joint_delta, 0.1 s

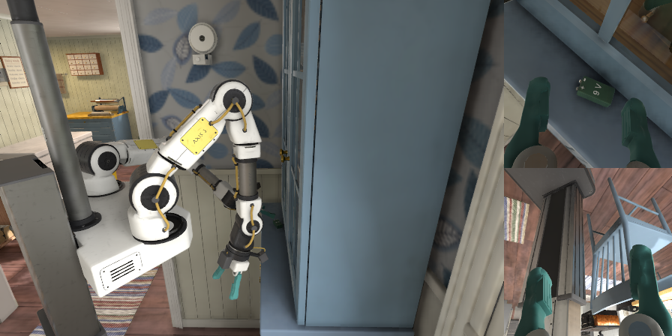R joints 25 39 -7 142 -2 23 -21, 172 -278 91, -40 14 -91, -17 -98 -7, 72. L joints 12 94 58 86 16 -49 106, 579 -87 73, 79 -24 -56, -29 -96 0, 66. Torso joints 827. Camera -203 -749 653, 68 65 -35, 68 -73 -3

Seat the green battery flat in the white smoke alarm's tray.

R500501500500500499500500 L442558503399455498532500
